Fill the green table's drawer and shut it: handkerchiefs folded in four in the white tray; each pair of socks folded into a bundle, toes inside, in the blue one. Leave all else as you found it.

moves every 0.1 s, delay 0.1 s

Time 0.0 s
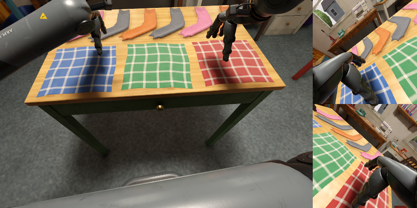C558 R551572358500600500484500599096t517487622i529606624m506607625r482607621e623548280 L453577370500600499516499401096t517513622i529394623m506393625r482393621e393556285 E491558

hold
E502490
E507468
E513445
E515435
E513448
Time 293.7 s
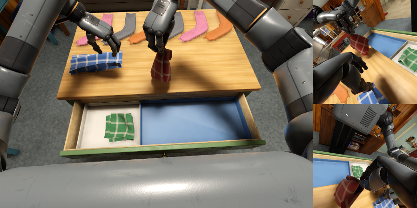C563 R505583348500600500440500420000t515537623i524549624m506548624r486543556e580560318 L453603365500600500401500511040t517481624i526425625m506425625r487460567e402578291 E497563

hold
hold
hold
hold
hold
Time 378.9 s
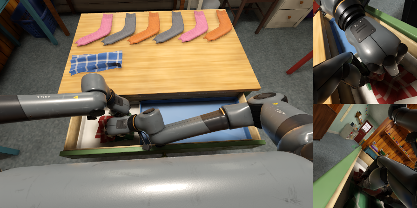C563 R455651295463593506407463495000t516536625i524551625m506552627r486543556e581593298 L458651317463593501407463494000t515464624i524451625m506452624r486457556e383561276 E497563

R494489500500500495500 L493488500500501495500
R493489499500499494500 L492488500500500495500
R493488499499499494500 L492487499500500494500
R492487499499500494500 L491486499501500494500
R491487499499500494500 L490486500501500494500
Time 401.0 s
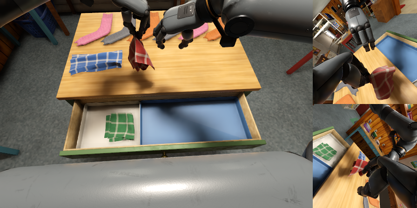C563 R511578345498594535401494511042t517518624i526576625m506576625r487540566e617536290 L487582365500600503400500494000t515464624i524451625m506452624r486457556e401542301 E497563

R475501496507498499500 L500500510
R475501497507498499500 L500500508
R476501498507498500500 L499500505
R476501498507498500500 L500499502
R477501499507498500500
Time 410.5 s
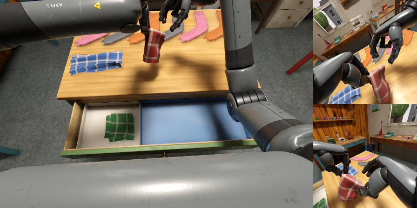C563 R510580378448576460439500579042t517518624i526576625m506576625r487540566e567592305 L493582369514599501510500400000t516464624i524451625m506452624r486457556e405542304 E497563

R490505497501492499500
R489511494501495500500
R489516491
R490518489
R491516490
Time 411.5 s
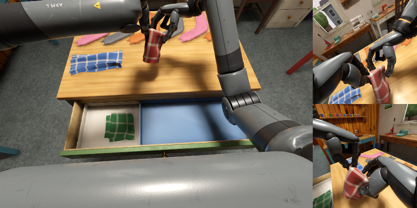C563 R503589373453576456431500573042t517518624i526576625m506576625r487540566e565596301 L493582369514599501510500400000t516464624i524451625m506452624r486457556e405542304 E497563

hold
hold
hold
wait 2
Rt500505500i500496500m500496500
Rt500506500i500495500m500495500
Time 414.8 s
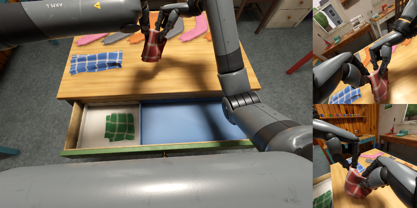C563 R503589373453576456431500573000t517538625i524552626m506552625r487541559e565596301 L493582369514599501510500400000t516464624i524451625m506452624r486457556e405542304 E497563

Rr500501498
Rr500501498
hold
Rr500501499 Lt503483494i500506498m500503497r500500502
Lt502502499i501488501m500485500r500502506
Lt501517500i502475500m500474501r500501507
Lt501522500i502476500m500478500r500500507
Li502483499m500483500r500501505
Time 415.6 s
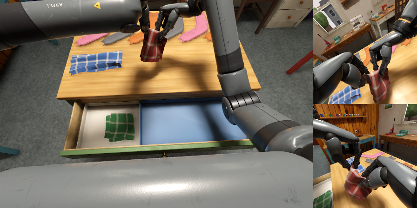C563 R503589373453576456431500573000t517538625i524552626m506552625r486543556e565596301 L493582369514599501510500400010t517466623i525441625m506439624r487459561e405542304 E497563

Lt500508500i501492500r500501504
Lr500501502
Li500498500
hold
L500499500
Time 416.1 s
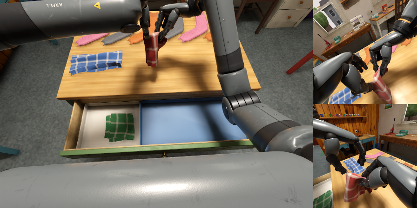C563 R503589373453576456431500573000t517538625i524552626m506552625r486543556e565596301 L493582369514599501510500400045t517484624i526423625m506422624r487460567e405542304 E497563

L499496500
L498492500
L497489500
L496488500e498491498
R501497499501501498500 L496488499
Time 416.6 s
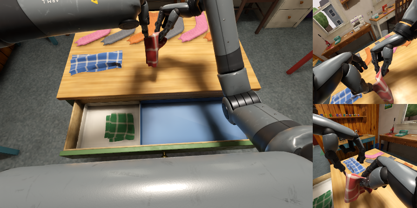C563 R503589373453576456431500573000t517538625i524552626m506552625r486543556e565596301 L492579370514599501510500400045t517484624i526422625m506422624r487460567e405540304 E497563

R503494499502503497500 L496488499
R505491498503504496500 L494488499
R506490498503504495500 L493489499
R506489498503503494500 L492492498
R506489498504504494500 L492495498500501499500
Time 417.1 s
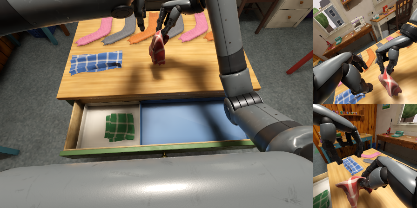C563 R505586373456581462435501576000t517538625i524552626m506552625r486543556e567595301 L489572369514599501510500400045t517484624i526422625m506422624r487460567e402537302 E497563

R506488498505504494500 L490498498500502498500
R507488498505504493500 L488499496500502498500
R507487498505505492500 L485499495500502498500
R506487497505505493500 L485498494500503498500
R506487497505505493500 L484499493500503498500
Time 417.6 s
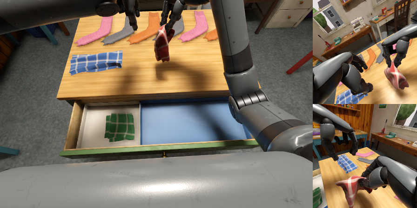C563 R509579372464589473442502582000t516538625i524552626m506552625r486543556e570594302 L483571367517598501506500400045t517484624i526422625m506422624r487460567e395537296 E497563

R507488497505505492500 L482499492500502497500
R506489497505506491500 L481499492500502497500
R506489497506506491500 L481499492500503497500
R505489497505505491500 L482500491500503498500
R505490496504505491500m500487493 L482500491500503498500
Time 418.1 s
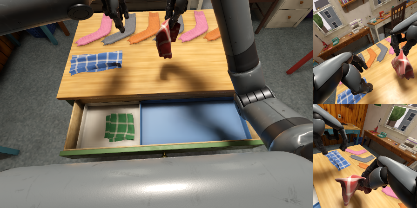C563 R513574371476596486452501588000t517538625i524552625m506552625r486543556e573591304 L473571363522597500501500400045t517484624i526422625m506422624r487460567e386536285 E497563

R505491497504506490500 L483499493500503497500e488492478
R505491497504506490500e507488507 L485500494500503497500
R505490497503505490500e514483508 L486501494500503496500
R504491497503505490500e517479509 L487503494499503495500
R504491497503505490500e517477509 L487505495499503495500
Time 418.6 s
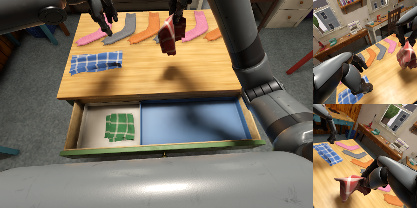C563 R516569370491599494461502592000t517538625i524552625m506552625r486543556e577586307 L465571360527596499496500400045t517484624i526422625m506422624r487460567e382534275 E497563

R504492497503505490500e516476508 L487506496499503495500
R503493497503505490500e514476507 L488509496499503495500
R503493497503505490500e512476507 L489511496499504495500
R503493497503505491500e512475506 L490512496499504495500
R503494497503505491500e510475506 L490512497499503495500
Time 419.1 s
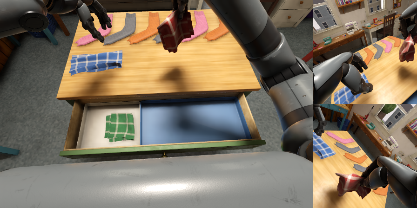C563 R519565368509600500470503595000t517538625i524552625m506552625r486543556e585573311 L459575357536593496490499401045t517484624i526422625m506422624r487460567e378532266 E497563

R502495497503504492500e508476505 L490512497500502495500
R502496497502504492500e505476505 L491513497500503496500
R502496497502504492500e504479504 L492514497499503496500
R502496498502504493500e501482504 L493513498499502496500
R501497498502504494500e499485504 L494512498500502496500
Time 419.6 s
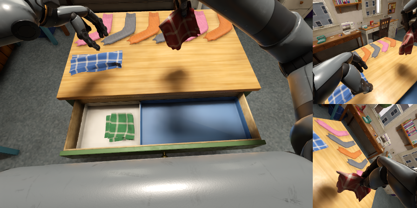C563 R521563367525597504479502598000t517538625i524552625m506552625r486543556e589560314 L454582356544590493484500401045t517484624i526422625m506422624r487460567e377531260 E497563

R501498498502503494500e500486503 L494511498500502497500
R501498498502503494500 L495511498500502497500
R501498498502502495500e500488502 L496509499500502497500
R500499499501501497500 L497506499
hold
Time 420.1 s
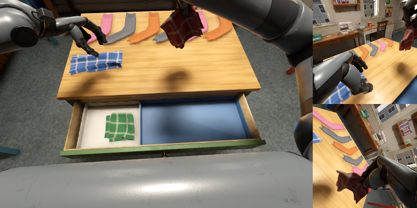C563 R522562366536593506485500599000t517538625i524552625m506552625r486543556e589553315 L452588355549587491481500402045t517484624i526422625m506422624r487460567e376532258 E497563

hold
hold
hold
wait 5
R498501501500498500500e503497499 L501499499501502502500t500498500i500501500
R497503501499495501500e505495498 L502498499503504503500t500492499i500504499m500503499r500500499
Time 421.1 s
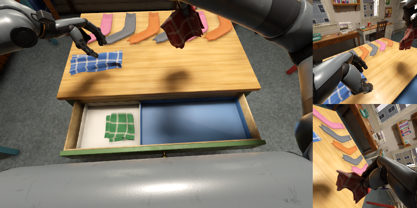C563 R522562366537593506484500599000t517538625i524552625m506552625r486543556e589552315 L451588354548587491479501402045t517484624i526422625m506422624r487460567e376532258 E497563

R496503502498492502500e509494496 L504498498504505504500t500498500i500503500m500502500r500500501
R496503502498491502500e508495496 L504498498505506505500t500494499i500503500m500503500r500500499
R495504502498491502500e506497497 L504497498505506505500t500502500i500500501m500501500r500500501
R495505503498490502500 L504497497506506505500
R495505503498489502500 L504498497506507506500i500499500
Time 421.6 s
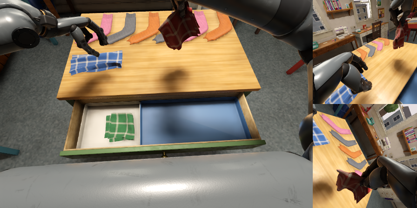C563 R519564367533594507470503595000t517538625i524552625m506552625r486543556e592549314 L453587354541591493470507405037t517479623i526425625m506425624r487460567e376532259 E497563

R494504503498489503500 L504497497506508506500
R494505503498488503500 L505497497507508506500r500500499
R494505504498487503500 L505497496508508507500m500500501
R493506503497487502500 L505497496507509507500
R493506503497487502500 L505497496507509507500
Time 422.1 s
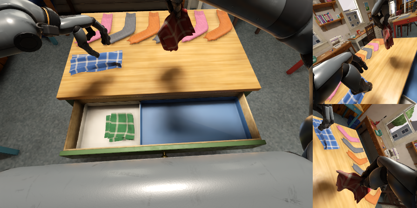C563 R515567369527596510448506585000t516538625i524552625m506552625r486543556e594552312 L455585352527596501453515413040t517481623i526425625m506425625r487460566e376531258 E497563

R493506504497486503500e499509499 L506497496508509507500
R493506504497486503500e498512499 L506497496508509507500
R493506504497486503500 L505497496508509507500
R492506504497485503500 L505497496508509507500
R493506504497486503500 L505497496507509507500
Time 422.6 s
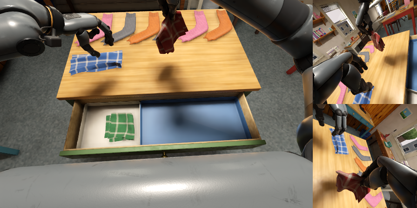C563 R511571372520597510427508567000t516538625i524552625m506552625r486543556e594557312 L458584350516598512437519425040t517481623i526425625m506425625r487460566e376531258 E497563

R493507504497486503500 L505496496507509507500
R492507505497485503500 L505497496508509507500
R492506505497485503500t504529488 L505497496508508507500
R493506504497486503500 L505498497507508507500
R493506504497486503500 L504497497506508506500
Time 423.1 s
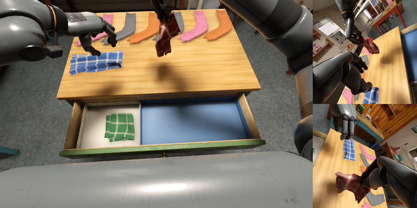C563 R507574374513599508411507545000t516538625i524552625m506551625r486543556e591559313 L460582349505597524423520439040t517481623i526425625m506425625r487460566e376531258 E497563

R493507504498486503500 L504498497506508506500
R492506504498487503500 L504498497506507506500
R493506504497487503500 L504498496506506505500
R493505504497487503500 L503498497505506504500
R493505503498488502500 L502499498504505504500
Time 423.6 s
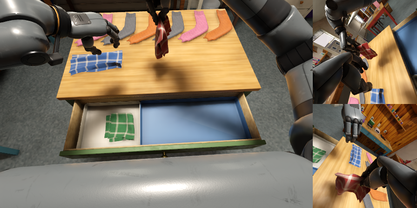C563 R503578376506600505402505521000t516538625i524552625m506551625r486543556e586560315 L462581348500594534414517451040t517481623i526425625m506425625r487460566e376530258 E497563

R493505503498489502500 L502499498504504504500
R494506503497489502500 L502499498
R495505503497490502500
R495504503498491502500 L500500500500501500500
R495504503499491502500
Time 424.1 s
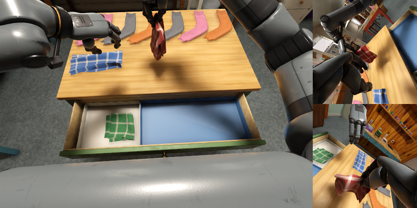C563 R500580377502600502400502503000t516538625i524552625m506551625r486543556e581560317 L462581347497593538412516455040t517481623i526425625m506425625r487460566e376530258 E497563

R496504502499492501500
R496503501499493501500
R498501501499496501500
hold
hold
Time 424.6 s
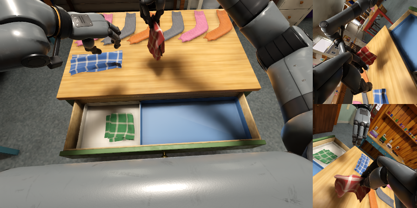C563 R498582378500600500400500491000t516538625i524552625m506551625r486543556e576560319 L462581347498593538412516456040t517481623i526425625m506425625r487460566e377530258 E497563

hold
R500500500
hold
R501501500
hold
hold
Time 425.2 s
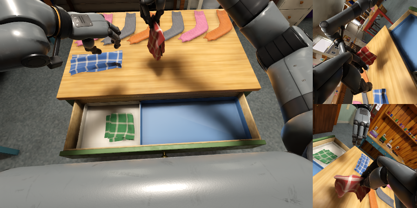C563 R498582378500600500400500491000t516538625i524552625m506551625r486543556e576560319 L462581347498593538412516456040t517481623i526425625m506425625r487460566e377530258 E497563

hold
hold
hold
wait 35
L506497501500500501500
L512494502500499502500
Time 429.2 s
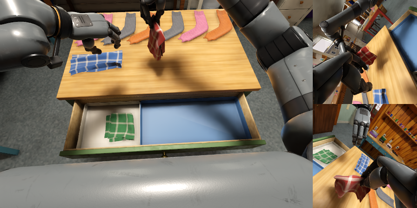C563 R498582378500600500400500491000t516538625i524552625m506551625r486543556e576560319 L463580347497593538412515456040t517481623i526425625m506425625r487460566e377531259 E497563

R500500501 L515492503501499502500
L517492503501499503500
L519493503501500503500
L520493504501500503500
L522493505501499504500
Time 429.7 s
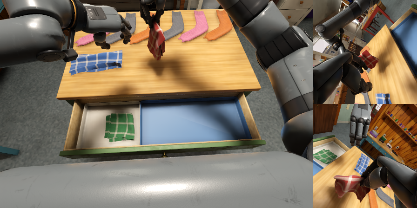C563 R498582379500600500400500491000t516538625i524552625m506551625r486543556e576560319 L472576349492592539412511455040t517481623i526425625m506425625r487460566e379536271 E497563

L523494505501499504500
L525495505501499504500
L525495505501499504500
L525496505502499504500
L526497505502499504500
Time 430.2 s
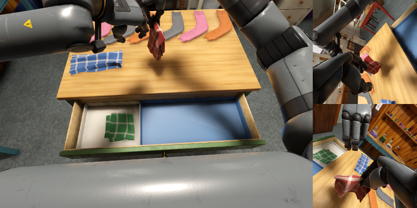C563 R498582379500600500400500491000t516538625i524552625m506551625r486543556e576560319 L485574352484590540412505453040t517481623i526425625m506425625r487460566e388541288 E497563

L527498505501500504500
L527499506501500504500
L527500507501499503500
L528501506501499502500
L529503506
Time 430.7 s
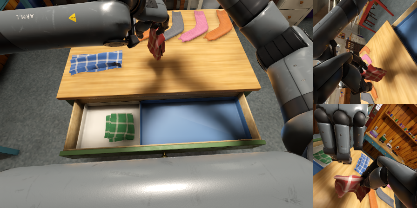C563 R498582379500600500400500491000t516538625i524552625m506551625r486543556e576560319 L498573355478589541412500452040t517481623i526425625m506425625r487460566e399542299 E497563

L528504507
L521507506
L512508505
L504511506
L499514507
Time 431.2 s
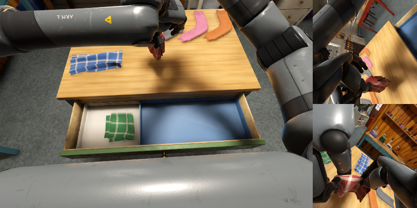C563 R498582379500600500400500491000t516538625i524552625m506551625r486543556e576560319 L509577358477588541412500452040t517481623i526425625m506425625r487460566e410544308 E497563

L497516507
L496517508
L495517508
L494515506
L496509504
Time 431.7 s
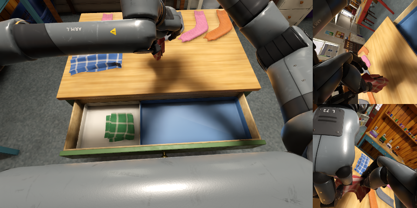C563 R498582379500600500400500491000t516538625i524552625m506551625r486543556e576560319 L507586363478588541412500452040t517481623i526425625m506425625r487460566e409550307 E497563

hold
L500500500
hold
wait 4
Lt500496501i500505500m500505500
Li499506500m500506500
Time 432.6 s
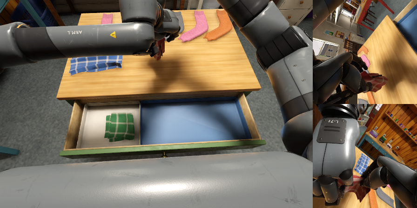C563 R498582379500600500400500491000t516538625i524552625m506551625r486543556e576560319 L506587363478588541412500452038t517481623i526426625m506426625r487460566e409550306 E497563

Lt500495500m500506500
Lt500494500i499506500m500506500
Lt500494500i499506500m500506500
Lt500495500i499506500m500506500
Lt500495500i499506500m500506500
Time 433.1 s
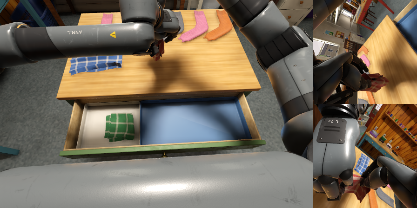C563 R498582379500600500400500491000t516538625i524552625m506551625r486543556e576560319 L506587363478588541412500452020t517472624i525436625m506436625r487460566e409550306 E497563

Lt500495500i499506500m500506500
Lt500494500i499506500m500506500
Lt500494500i499507500m500506500
Lt500494499i499507499m500506499
Lt500494499i499507499m500506499
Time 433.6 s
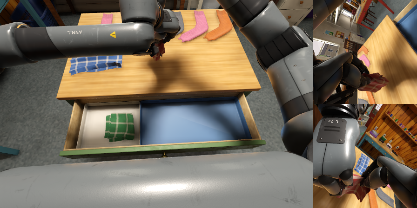C563 R498582379500600500400500491000t516538625i524552625m506551625r486543556e576560319 L506587363478588541412500452003t517464624i524445625m506445625r487460566e409550306 E497563

Lt500495499i499506499m500506499
Lt500495500i500505499m500505500
Lt500497500
Lt501488496i499507498m500505497r500500499
Lt502478492i499512496m500510494r500500497
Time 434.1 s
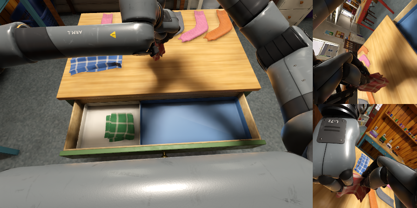C563 R498582379500600500400500491000t516538625i524552625m506551625r486543556e576560319 L506587363478588541412500452000t517464625i524448625m506449626r487460566e409550306 E497563

Lt503473489i499515494m500513493
Lm500512493r500500497
Lr500500497
hold
Lr500500497
Lr500500497
hold
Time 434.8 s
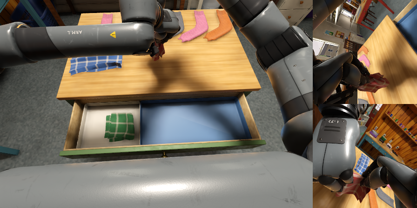C563 R498582379500600500400500491000t516538625i524552625m506551625r486543556e576560319 L506587363478588541412500452000t516464624i524449625m506450625r487460560e409550306 E497563

Lr500499498
L500500499499501500500
R501500500 L498499498498503500500r500499499
R501501501 L496499498496505499500r500499499
L495499497495506498500r500499499
R500501500 L494498496495507498500r500499499
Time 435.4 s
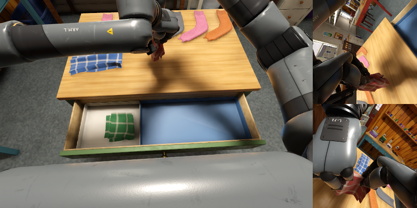C563 R498582379500600500400500491000t516538625i524552625m506551625r486543556e576560319 L506587363480590540410499456000t516464624i524449625m506450625r487458557e408549306 E497563

R500502499500501500500 L494498494494508498500
R499502498 L493499493493508498500e489490493
R498502496 L491500492492509498500m500512493e490492493
R497503495500501500500 L490500491492510498500e491494493
R496503494 L490501490492510498500
